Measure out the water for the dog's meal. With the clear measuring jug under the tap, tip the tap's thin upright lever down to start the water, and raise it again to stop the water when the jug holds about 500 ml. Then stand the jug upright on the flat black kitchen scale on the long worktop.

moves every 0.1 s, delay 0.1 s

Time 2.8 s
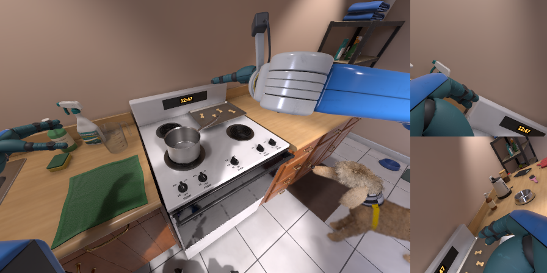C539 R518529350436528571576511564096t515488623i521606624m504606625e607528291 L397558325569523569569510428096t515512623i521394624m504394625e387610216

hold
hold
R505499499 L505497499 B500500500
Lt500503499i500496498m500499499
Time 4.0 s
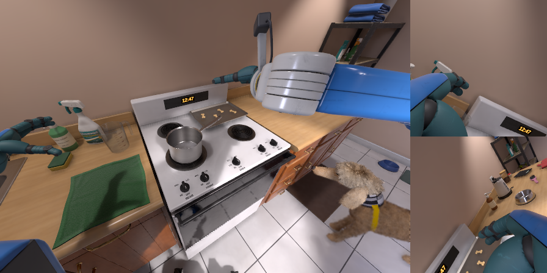C539 R519528350436528572576511564096t515488623i521606624m504606625e610529290 L398558325569523569568510428096t515536607i521370607m504370609e388610216

L499506502500496500500t501490509i500506505m500505505
L497515506500492499500t500491508i500506505m500506505
L494525512499487499500t500497502i500505504m500506504
L493532516499483498500t500499500i500504503
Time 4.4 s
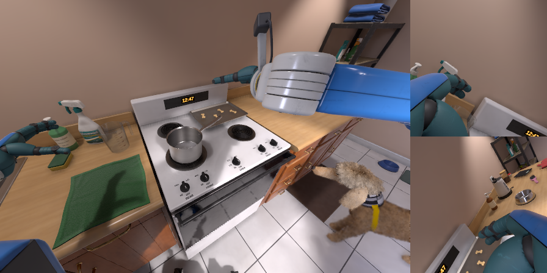C539 R519528350436528572576511564096t515488623i521606624m504606625e610529291 L396564328562523575576509435096t515528614i521377613m504377615e393614216

L493536518499481498500
L492538519499480498500t500499501
L492538520499480499500t500499501
L492539521499480499500t500501500i500501501m500501500
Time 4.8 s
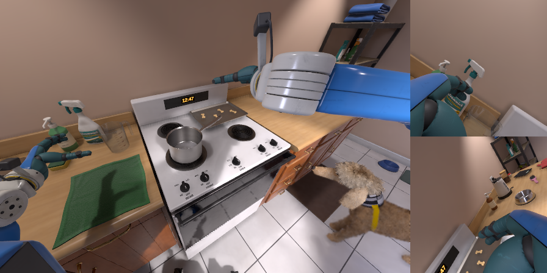C539 R519528350436528572576511564096t515488623i521606624m504606625e610529290 L392578336542522588589506456096t515527614i521380615m504379616e404623220

L492539522498480499500t500494503i500507504m500504502e550522525
L492540524498480498500t500499500i500501500m500501500e539514521
L492541525498480498500i500498499m500499500e530509519
L492542526499480499500e525506521
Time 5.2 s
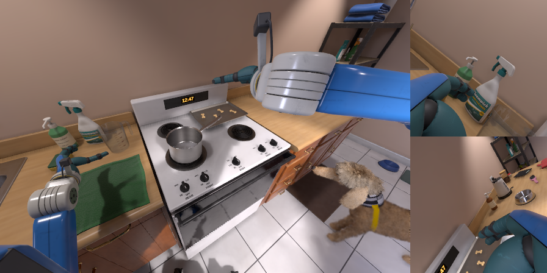C539 R519529350436528572576511564096t515488623i521606624m504606625e609529290 L388596346517524596598502482096t515524615i521383617m504381617e424633229

L493542527499480499500e522504524
L494541527499481499500t500501500e517502527
L495534523499484499500e511500525
L496525517499488500500e505499521
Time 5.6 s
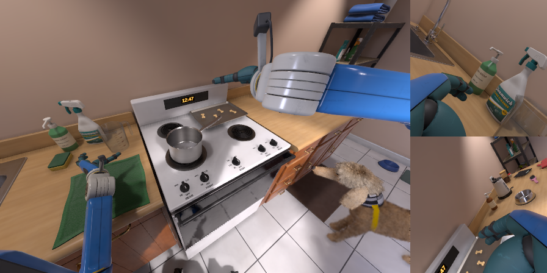C539 R519529350436528572576511564096t515488623i521606624m504606625e609529290 L384614358491525596600500509096t515526615i521380615m504380617e433634239

L497513509499493500500e501499512
hold
hold
hold
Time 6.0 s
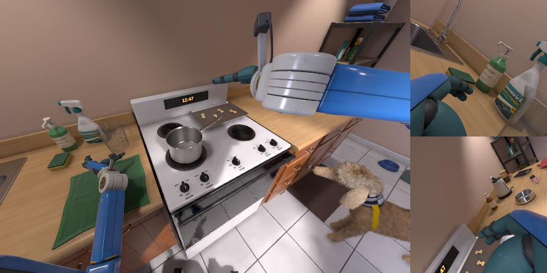C539 R519529349436528572576511564096t515488623i521606624m504606625e609529290 L383619362483526595598500518096t515526615i521380615m504380617e434634244

hold
hold
L500498499
L500497498
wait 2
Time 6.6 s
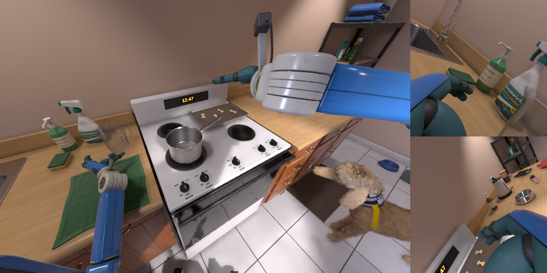C539 R519529349436528572576511564096t515488623i521606624m504606625e609529290 L383619362483526595598500518096t515526615i521380615m504380617e434634244

hold
L497500510e490498509
L495501521e479495517
L493502530e475492525
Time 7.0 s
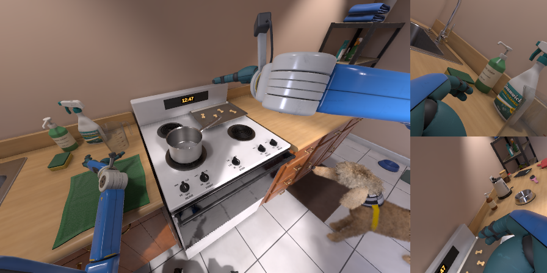C539 R519528349436528572576511564096t515488623i521606624m504606625e609529291 L382619365483526595598500518096t515526615i521380615m504380617e433634245

L492503534e483490530
L491503535e491490533
L492502535e496489534
L493502535e497488534
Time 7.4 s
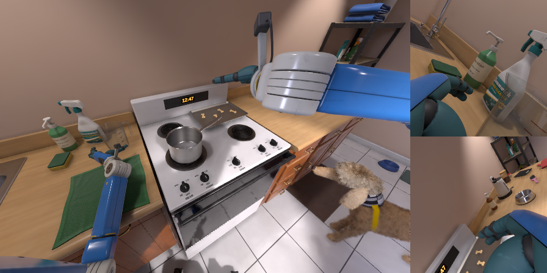C539 R519528349436528572576511564096t515488623i521606624m504606625e610528290 L379621381483526595598500518096t515526615i521380615m504380617e425629260

L492502534e497486533
L493502527e497488527
L495501520
L497500513
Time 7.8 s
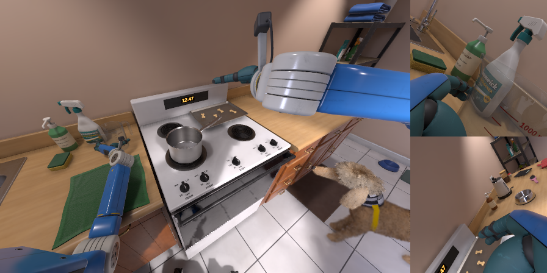C539 R519528349436528572576511564096t515488623i521606624m504606625e609528290 L376622392483526595598500518096t515526615i521380615m504380617e424625269

L498499509
L499499504
L500498501
hold
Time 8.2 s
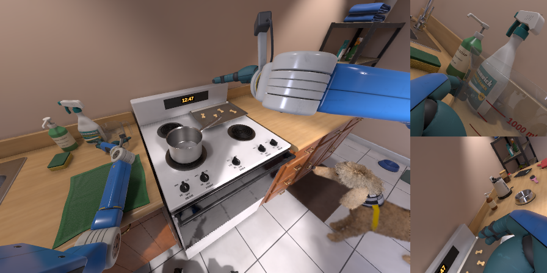C539 R519528349436528572576511564096t515488623i521606624m504606625e609528290 L375623396483526595598500518096t515526615i521380615m504380617e424623274

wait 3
L501498499
hold
Li500501500
L501498499
hold
Lt500497502i500504503m500505504
Lt500495503
Lt500495503i500499500m500505504
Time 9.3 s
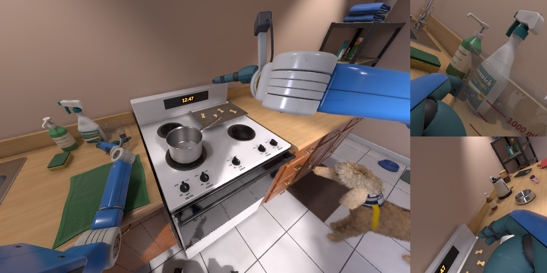C539 R519528349436528572576511564096t515488623i521606624m504606625e609528290 L375623396483526595598500518096t515526615i521381616m504381618e424623274

Lt500499501i500497498m500506503
Lt500503498m500506503
Lm500506503
Lm500505503
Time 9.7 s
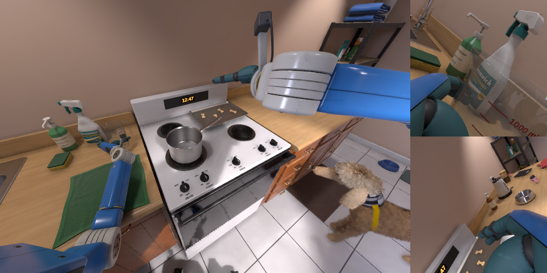C539 R519528349436528572576511564096t515488623i521606624m504606625e609528290 L375623396483526595598500518096t515524616i521381616m504389623e424623274

Lm500505502
Lm500505501
Lm500505500
Lm500505500
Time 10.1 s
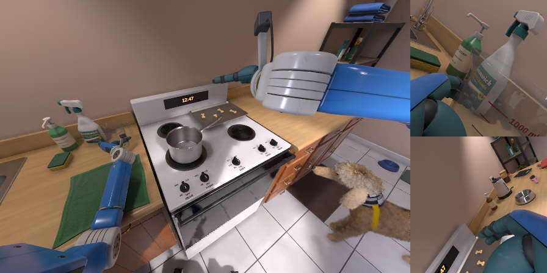C539 R519528349436528572576511564096t515488623i521606624m504606625e609528290 L375623396483526595598500518096t515526615i521380616m504395625e424623274

Lt500499500i500501500m500501500
Lt500493504i500506503m500502501
Lt500486506i500510504m500504501
Lt501482507i500512505m500507501
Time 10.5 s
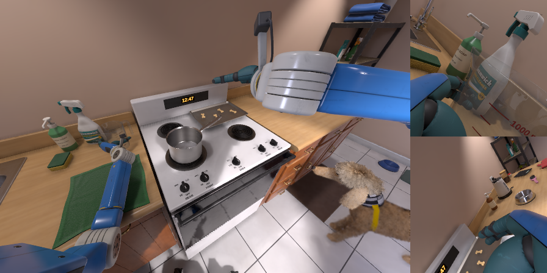C539 R519528349436528572576511564096t515488623i521606624m504606625e609528290 L375623396483526595598500518096t515524616i521382616m504397625e424623274

L500498499501500499500t501487504m500507500
Lt500489503i500507503m500510500
Lt499488503i500506503m500513500
Lt498488503i500506503m500514500
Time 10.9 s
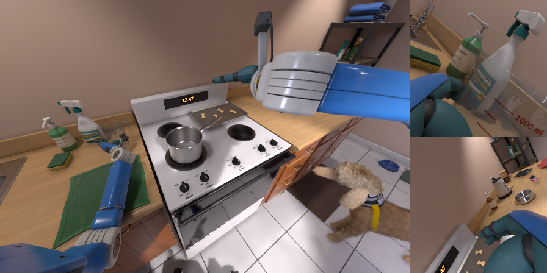C539 R519528349436528572576511564096t515488623i521606624m504606625e609528290 L375623396483525595598499518096t516514621i521393621m504398626e424623274

L501497498m500515500
L502489494
L504478489500501500500m501514500
L511465483500502500500
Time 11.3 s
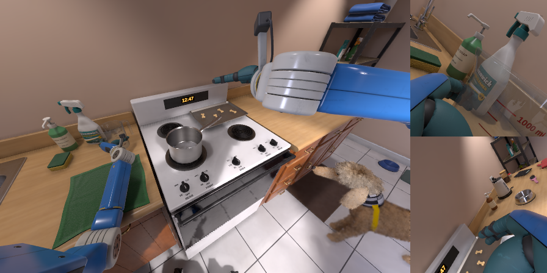C539 R519528349436528572576511564096t515488623i521606624m504606625e609528290 L376621395483526595598499518096t515515621i521394622m503399625e424623273

L520460479500504500500e498506486
L533465479501507500500e500507483
L542473480501509500500e504508482
L548479482501510500500e507509482
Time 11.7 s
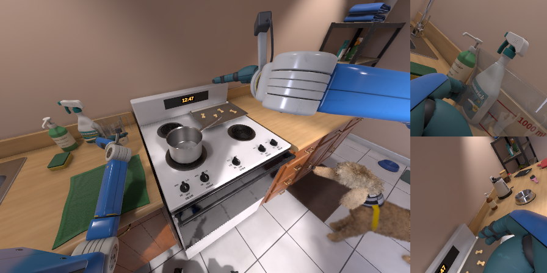C539 R519528349436528572576511564096t515488623i521606624m504606625e610528290 L384608388489525596599499512096t514515621i521394622m504399625e424626267

L549482483501511500500e507508484
L550483484501511500500e508507485
L550483483501511500500t500488502e508506487
L549483483501511500500e504505489
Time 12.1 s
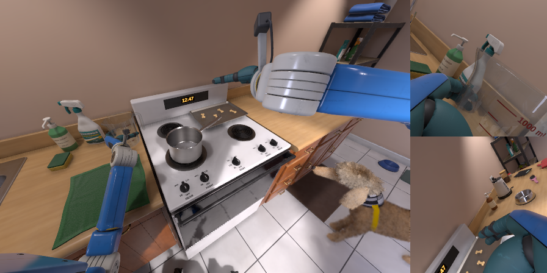C539 R519529349436528572576511564096t515488623i521606624m504606625e610528290 L404601381503525597600499497096t514515621i521394622m504399625e427629260

L549483484501512500500e499503491
L549482484501512500500e493500494
L549483484501511500500t499490501m501515500e495500496
L549484483501511500500e502501498
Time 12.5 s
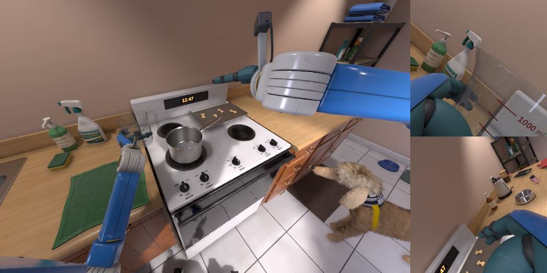C539 R519528349436528572576511564096t515488623i521606624m504606625e609528290 L425594374519524595598499481096t515514621i521394622m504398625e427631256

L548484484501511500500e508502500
L549483484501511500500e510501502
L549482484501511500500e504499506
L549483484501511500500e496496511
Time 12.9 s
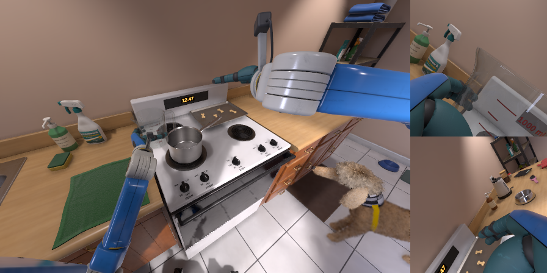C539 R519528349436528572576511564096t515488623i521606624m504606625e609528290 L446588367533522592594500466096t515514621i521394622m504399625e430631256

L548484484500511500500e498496513
L547483484500511499500e507497513
L545484485501511499500e506497515
L538486487501509500500e503496515
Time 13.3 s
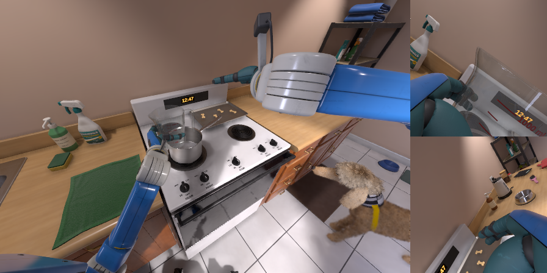C539 R519529349436528572576511564096t515488623i521606624m504606625e609529290 L470581360549522585587500450096t515514621i521394622m504399625e431630262

L526490490500506500500e497495514
L513494494500504500500e496496509
hold
hold
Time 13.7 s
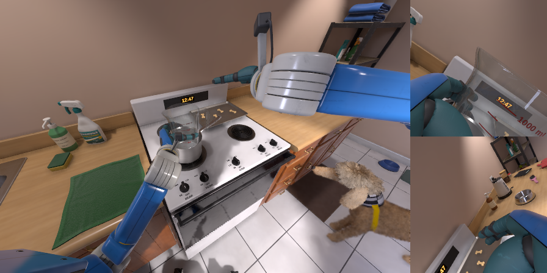C539 R519529349436528572576511564096t515488623i521606624m504606625e609529290 L479578357555521581583500444096t515514621i521394622m504399625e430628266

L499498499
hold
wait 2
L498499499
hold
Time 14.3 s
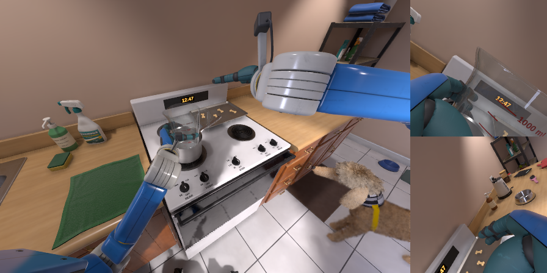C539 R519528349436528572576511564096t515488623i521606624m504606625e609528290 L480578357555522580582500443096t515514621i521394622m504399625e430628266

hold
hold
B500503502
B500510507
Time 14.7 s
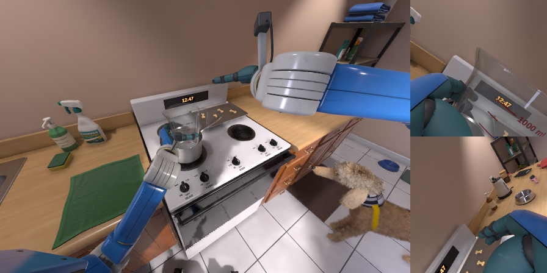C539 R519528349436528572576511564096t515488623i521606624m504606625e609528290 L479578357555522580582500443096t515514621i521394622m504399625e430628266

Lt499491502i499505501m501515501 B499521515
B498532524
B498543531
B498552537
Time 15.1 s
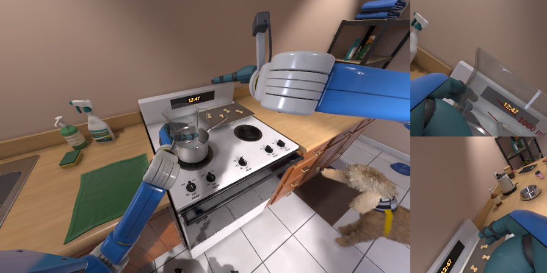C539 R518529349436528571576511564096t515488623i521606624m504606625e604528291 L478578357555522580582501443096t515515621i520396622m504399626e425628265

B497558542
B496562546
B495565548
B495565549
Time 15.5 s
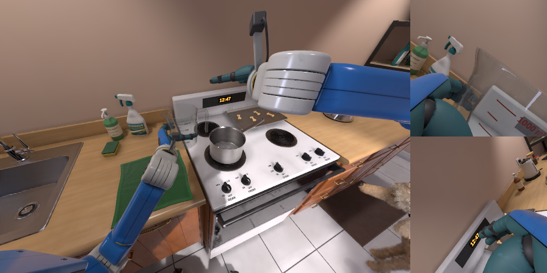C539 R517529349436529571576511564096t515488623i521606624m504606625e607528291 L478578357555522580582500443096t515515621i520395622m504399626e428628264

B496565549
B496563548
B496559544
B497553539
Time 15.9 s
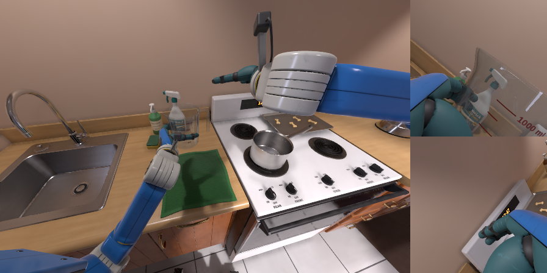C539 R519528349436528572576511564096t515488623i521606624m504606625e605528291 L479578357555522580582500443096t515515621i520395622m504399626e427628264

B498544532
B498534525
B499524518
B500512510
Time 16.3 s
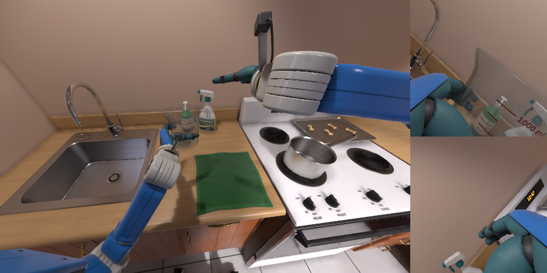C539 R520528349437529572576510564096t515488623i521606624m504606625e612528290 L480578357556521580582500443096t515515621i520395622m504399626e433628265

B500506505
B501509508
B503520515
B504532524
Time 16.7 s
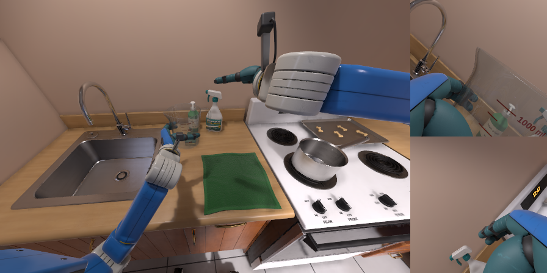C539 R519528349436528572576511564096t515488623i521606624m504606625e605529291 L479577357555522580582501443096t515515621i520395622m504399626e427628266

B505543532
B506552538
B507558544
B507563548
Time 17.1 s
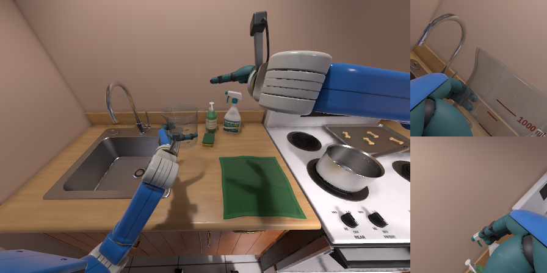C539 R517529349436528571576511564096t515488623i521606624m504606625e605528291 L477578357555522581582501443096t515515621i520395622m504399626e426628265

B507565550
B506565551
B506564551
B506562549
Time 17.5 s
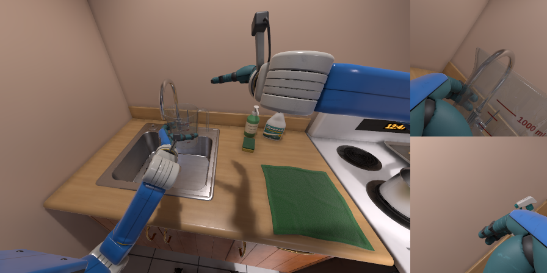C539 R518529349436529571576511564096t515488623i521606624m504606625e609528290 L479578357555522580582500443096t515515621i520395622m504399626e430628265

B506558545
B506552540
B506544534
B505536528
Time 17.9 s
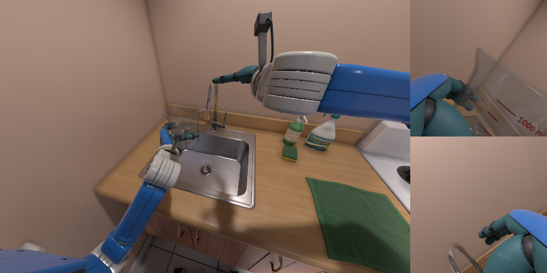C539 R519528349436529572576510564096t515488623i521606624m504606625e611528290 L480578357556521580582500443096t515515621i520395622m504399626e432628265

B503525519
B501514511
hold
hold
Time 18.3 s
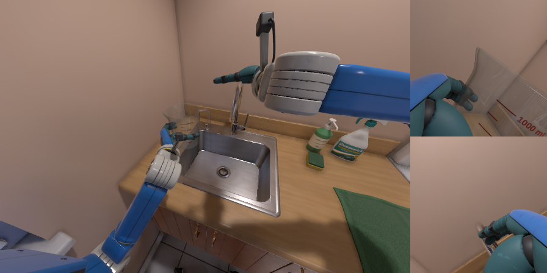C539 R520528349437529572576510564096t515488623i521606624m504606625e613528289 L481578357556521580582500443096t515515621i520395622m504399626e434628265

hold
hold
hold
hold
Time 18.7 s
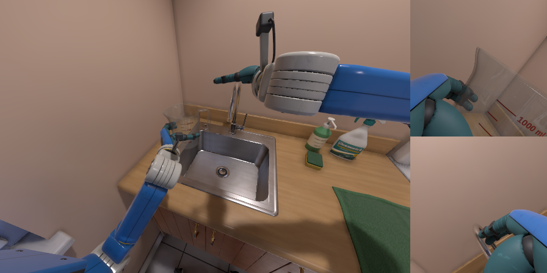C539 R519528349436528572576511564096t515488623i521606624m504606625e609529290 L479578357555522580582501443096t515515621i520395622m504399626e429628266

hold
hold
hold
hold
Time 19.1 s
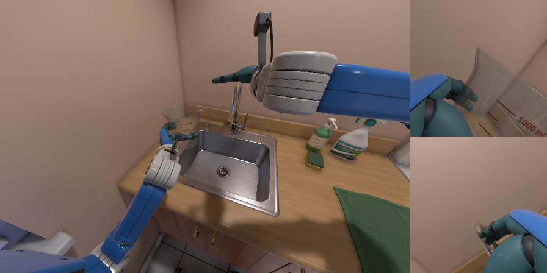C539 R519528349436528572576511564096t515488623i521606624m504606625e610528290 L479578357555521580582500443096t515515621i520395622m504399626e431628266

R508505505500499498500t500504501i500496501m500495500 L504504499500501500500
R515512512499498496500t500512501i500488501m500488500 L508509500500502500500
R524520520498496494500t500510501i500486501m500488500 L513515501500504500500
R531525525498495492500t500512500i500489500m500488500 L517519501500505500500
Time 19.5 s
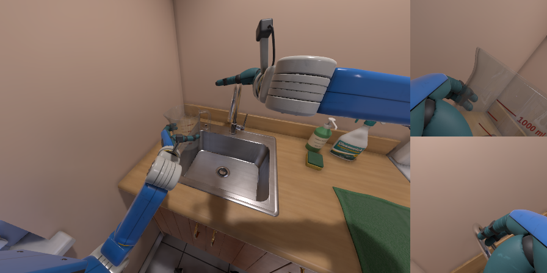C539 R522531352436531571576509565092t515493624i521600626m504601625e612530288 L481580357556522580582500442096t515515621i520395622m504399626e430629264

R535528529498495491500t500511500i500489500m500488500 L520525502500506500500e497503489
R535528529497495491500t500512500i500489500m500488500 L523527502501506500500e497503491
R535529529497495490500t500512500i500489500m500488500 L522528502500506499500e499503492
R534528529498495490500t500511500i500489500m500488500 L521528502500506499500e501502492
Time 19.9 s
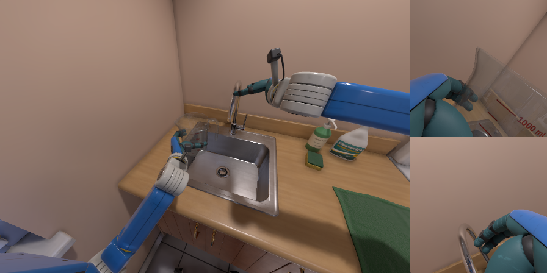C539 R535543364435541564571503570062t515508624i521584626m504585625e621535278 L489590358563522575577501436096t515515621i520395622m504399626e429630260

R533528529498495491500t500510500i500488500m500488500 L521527502500507500500e501501494
R533528529497495491500t500509500i500494500m500490500 L522528503500507500500e502501496
R534529529497495491500t500509500i500494500m500495500 L522527504500507499500e503501499
R534528530498495490500t500502499i500496499 L522526507500507500500e504500502
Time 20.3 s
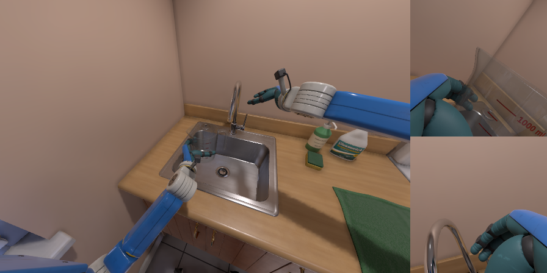C539 R550556376437552558566496575036t515520625i521571626m504570625e624538273 L499603360569521569570500429096t515515621i520395622m504399626e430631257

R533528529498496490500t501513497i500487497m500494498 L523524510500507500500e506499508
R533528530498496490500t500504499i500496499m500498499 L523521515500507500500e507497514
R531528530498495491500t501514497i500492498m500495499 L522517519500507500500e508495519
R529529531498495491500t499496502i500506502m500502501 L522514523500507500500e507492525
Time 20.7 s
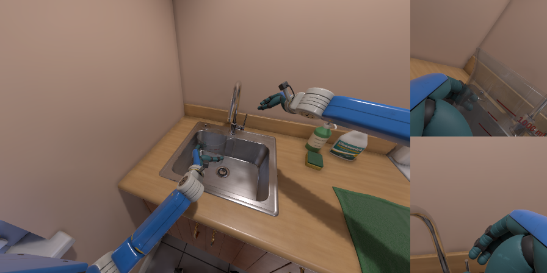C539 R564570389441563551559490580018t516530623i521561624m504565624e624541275 L509614364576521561563500422096t515515621i520395622m504399626e432631260

R523529535498495491500 L521510526500507499500e501487534
R514530538498496491500 L519506528500507499500e500484537
R502529541498496491500i500502500 L516503528500506500500e504484533
R492526540498497492500 L513502524500505500500e508486526
